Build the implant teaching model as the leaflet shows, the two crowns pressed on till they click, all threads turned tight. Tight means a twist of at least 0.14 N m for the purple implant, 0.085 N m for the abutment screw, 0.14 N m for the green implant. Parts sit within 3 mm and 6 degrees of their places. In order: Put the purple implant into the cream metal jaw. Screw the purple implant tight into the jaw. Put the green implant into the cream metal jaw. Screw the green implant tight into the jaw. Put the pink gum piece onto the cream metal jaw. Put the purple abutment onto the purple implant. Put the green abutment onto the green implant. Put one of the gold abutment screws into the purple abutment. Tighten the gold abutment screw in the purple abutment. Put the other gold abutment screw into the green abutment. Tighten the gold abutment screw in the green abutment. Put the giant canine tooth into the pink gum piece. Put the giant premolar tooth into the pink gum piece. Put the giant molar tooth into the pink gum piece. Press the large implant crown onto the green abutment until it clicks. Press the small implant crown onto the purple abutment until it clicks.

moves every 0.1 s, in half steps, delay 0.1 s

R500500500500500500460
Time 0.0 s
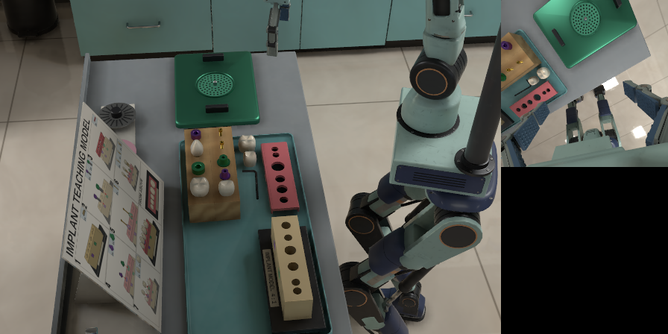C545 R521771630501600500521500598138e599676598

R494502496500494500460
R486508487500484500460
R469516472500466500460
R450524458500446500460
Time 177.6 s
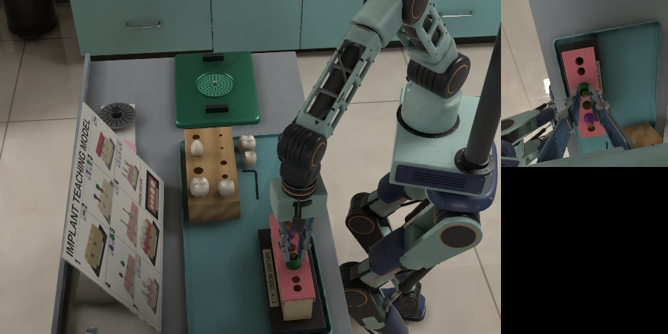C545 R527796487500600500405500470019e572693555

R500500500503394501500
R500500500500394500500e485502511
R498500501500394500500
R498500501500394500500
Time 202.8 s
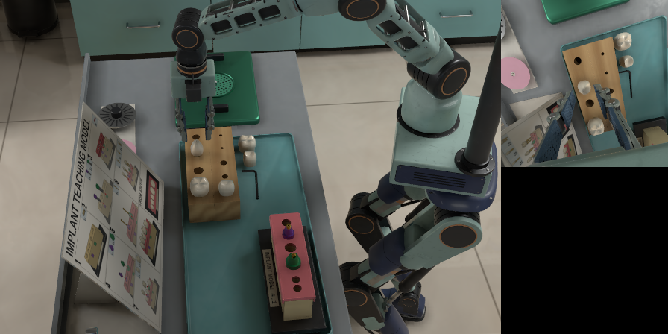C545 R473796572500600500600500509042e557698567

R500528500
R500532500
R500530500
R498524501
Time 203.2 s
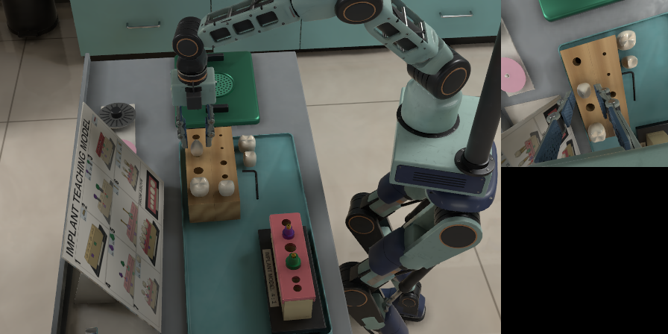C545 R473802572500600500600500509042e555700566

R501516502
R501510502
R500504500
hold
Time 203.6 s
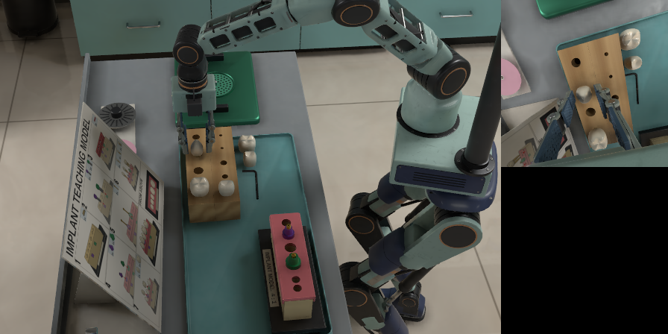C545 R473806572500600500600500509042e554701566

R500500500
hold
R500500500500498500460
R500500500500498500460
R500500500500500500461
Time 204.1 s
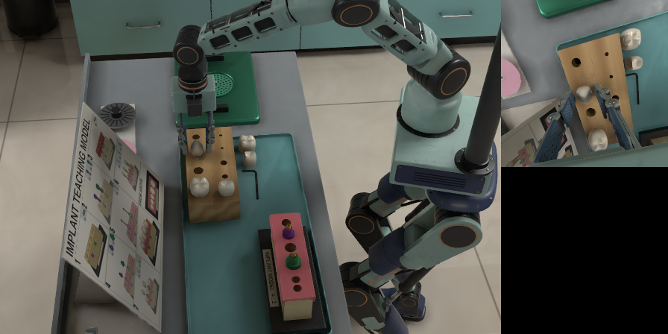C545 R473806572500600500599500510039e554701566

hold
hold
hold
R500498500
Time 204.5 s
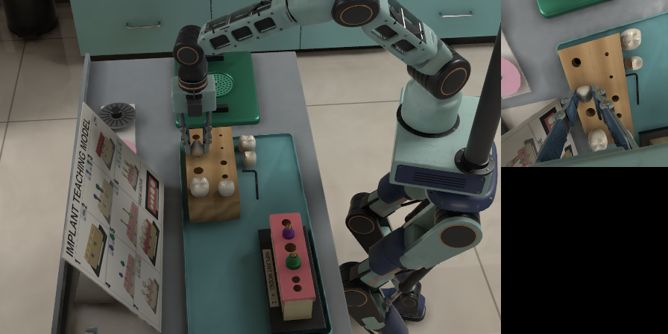C545 R473806572500600500599500510028e554701566

R500488500
R500476500
R500454500
R500432500
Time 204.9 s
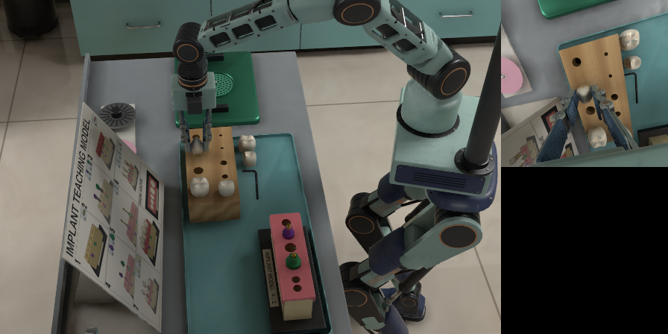C545 R473803572500600500599500510028e555700566

R500410500
R502398499
R508406494500490500500
R513422486500478500500
